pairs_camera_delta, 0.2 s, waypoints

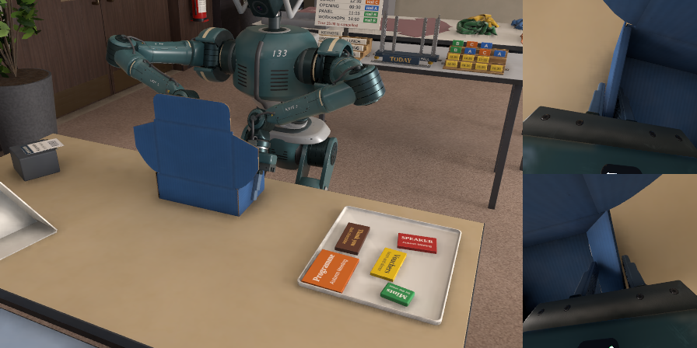R -247 -5 1481, -16 97 18, -91 -22 35, 43. L -34 58 1409, -17 99 1, -92 -16 37, 18. Base. Camera 709, -1 -89 -45

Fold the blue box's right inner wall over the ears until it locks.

R: position x=-7 y=+10 z=+5 rotation rx=-5.6 ry=-0.9 rz=+2.0 grip=-10 | L: position x=-1 y=+9 z=+3 rotation rx=-1.0 ry=-0.4 rz=-0.4 | base forward=+0 left=+0 turn_left=+0.0
